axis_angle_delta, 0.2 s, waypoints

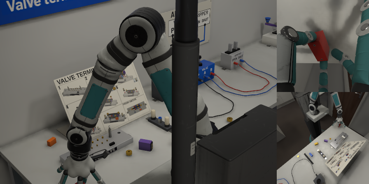R 421 194 43, 17 2 -98, -42 91 -5, 47, tips 0 -33 146, 99 -32 141, 15 21 144, -20 30 147, -100 -32 140. Base. Camera -527 703 935, 68 -57 -45, -66 -75 -3

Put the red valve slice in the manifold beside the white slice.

position: 0.5 -0.5 2.9; rotation: 0.24 -0.01 -0.97 5.2; gripper: 3.2; thumb: 0.0 0.8 -0.3; index: 0.1 0.0 -0.1; middle: 0.0 0.0 0.0; ring: 0.5 -1.1 -0.3; little: 0.3 0.1 0.1
base: 0.0 0.0 0.0
